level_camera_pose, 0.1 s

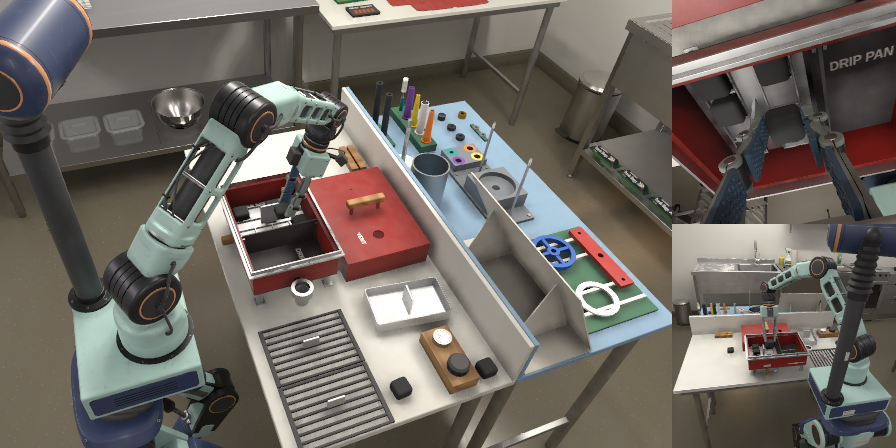R -61 990 1073, -32 94 -12, 37 1 -93, 39. Base. Camera 1940, 4 70 71, 100 -6 0
R485748518468594488537501407039 B500500500

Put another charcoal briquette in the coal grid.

R485748518468594488537501407029
